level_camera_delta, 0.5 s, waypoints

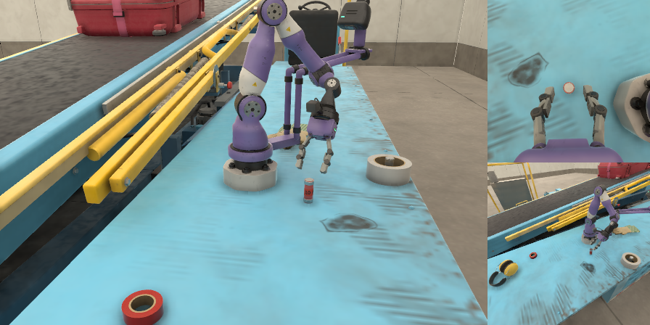R 158 347 860, -30 79 -54, -87 0 49, 49. Camera 1186, 0 36 93, 100 1 0

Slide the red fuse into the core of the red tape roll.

R493540490499500501495
